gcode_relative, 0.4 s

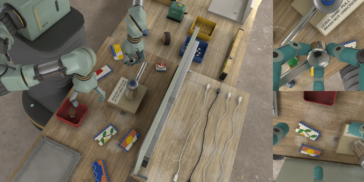R 516 -228 251, 0 0 -100, 17 99 0, 100, tips 0 -58 147, 50 29 147, -51 29 147. L 543 57 214, 0 0 -100, -9 -100 0, 29, tips 0 22 145, 18 -11 145, -21 -12 146. Base. Camera 922 -616 1201, -23 47 -85, 82 56 9

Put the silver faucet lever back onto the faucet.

T1 G91 G1 X-0.4 Y-0.2 Z0.2 A0.0 B0.0 C0.0 S100.8
T2 G91 G1 X39.9 Y-43.9 Z-8.9 A-0.1 B0.1 C10.5 S14.6
